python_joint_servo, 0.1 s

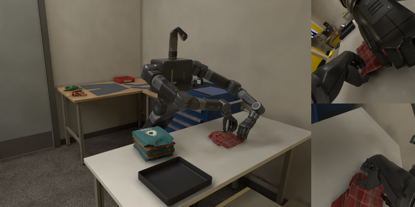R joints 66 -4 -91 68 78 -50 -20, 393 195 833, 0 -8 -100, -1 100 -8, 30, tips 15 24 124, 21 70 125, 4 70 125, -13 70 122, -28 72 109. L joints 61 37 -74 60 115 -65 -83, 518 191 828, 0 -10 -100, -1 100 -10, 30, tips 14 -25 124, 21 -69 125, 4 -70 125, -13 -70 122, -28 -72 109. Torso joints 342. Base. Camera 1322 -1121 1482, -77 57 -29, 59 81 2
right.servo_j([1.155, -0.076, -1.596, 1.190, 1.359, -0.881, -0.357])
right.gripper.move(0.030)
right.move_thumb(0.015, 0.024, 0.124)
right.move_index(0.021, 0.070, 0.125)
right.move_middle(0.004, 0.070, 0.125)
right.move_ring(-0.013, 0.070, 0.122)
right.move_little(-0.028, 0.072, 0.109)
left.servo_j([1.064, 0.648, -1.296, 1.053, 2.001, -1.126, -1.447])
left.gripper.move(0.030)
left.move_thumb(0.014, -0.025, 0.124)
left.move_index(0.021, -0.069, 0.125)
left.move_middle(0.004, -0.070, 0.125)
left.move_ring(-0.013, -0.070, 0.122)
left.move_little(-0.028, -0.072, 0.109)
torso.move(0.342)
base.move(0.000, 0.000, 0.000)

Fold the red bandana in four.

right.servo_j([1.155, -0.043, -1.566, 1.239, 1.365, -0.857, -0.360])
right.gripper.move(0.035)
right.move_thumb(0.015, 0.022, 0.124)
right.move_index(0.021, 0.072, 0.125)
right.move_middle(0.004, 0.072, 0.125)
right.move_ring(-0.013, 0.072, 0.122)
right.move_little(-0.028, 0.075, 0.109)
left.servo_j([1.074, 0.659, -1.302, 1.072, 1.989, -1.129, -1.425])
left.gripper.move(0.032)
left.move_thumb(0.015, -0.023, 0.124)
left.move_index(0.021, -0.070, 0.125)
left.move_ring(-0.013, -0.071, 0.122)
left.move_little(-0.028, -0.073, 0.109)
